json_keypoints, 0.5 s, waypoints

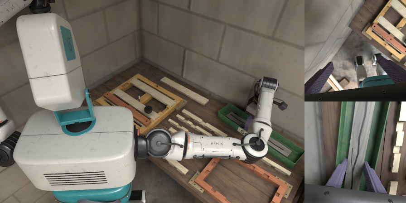R 286 -696 22, 0 0 -100, -61 79 0, 45. L 414 149 365, 0 0 -100, 0 -100 0, 128. Base. Camera -392 -208 858, 72 -3 -69, -4 -100 -1
{"right": {"points": [286.4, -696.2, 141.8, 306.1, -722.1, 21.8, 266.3, -670.6, 21.8]}, "left": {"points": [414.4, 148.8, 484.9, 414.5, 74.8, 364.9, 414.5, 222.8, 364.8]}, "base": [0.0, 0.0, 0.000]}

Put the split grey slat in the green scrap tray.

{"right": {"points": [286.3, -695.9, 135.8, 310.9, -727.8, 15.9, 261.5, -664.8, 15.8]}, "left": {"points": [414.5, 148.2, 484.7, 414.5, 74.1, 364.7, 414.5, 222.1, 364.6]}}
